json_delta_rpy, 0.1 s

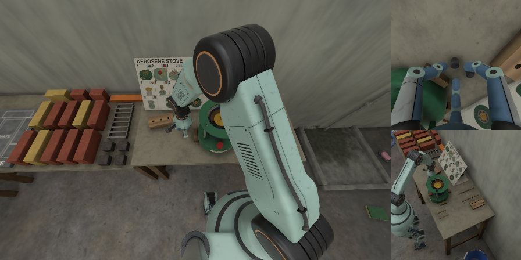R 398 274 52, 0 0 -100, 97 25 0, 37, tips 0 -27 147, 23 13 146, -23 13 147. Base. Head 0 62. Camera 35 210 747, 46 0 -89, 0 -100 0

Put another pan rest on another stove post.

{"arm": {"position": {"x": -2.0, "y": -0.1, "z": -5.9}, "grip": 0.22, "thumb": {"thumb_x": 0.0, "thumb_y": 4.5, "thumb_z": -0.3}, "index": {"index_x": -2.4, "index_y": -1.5, "index_z": -0.4}, "middle": {"middle_x": 4.9, "middle_y": -2.5, "middle_z": 0.1}}}
